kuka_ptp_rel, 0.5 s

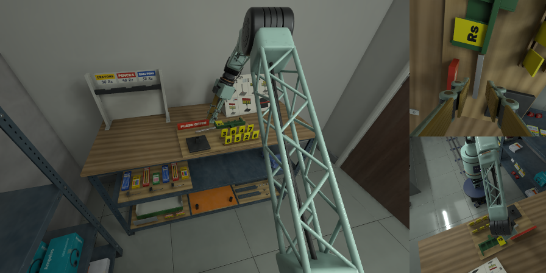R joints 12 54 68 23 67 60, 970 -68 109, -5 37 -93, -99 -13 0, 36. Torso joints 89. Base. Camera 63 190 710, 76 -18 -63, -23 -97 0

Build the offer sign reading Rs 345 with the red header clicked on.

PTP_REL {A1 -0.99, A2 1.66, A3 1.93, A4 0.88, A5 -3.62, A6 -0.74}
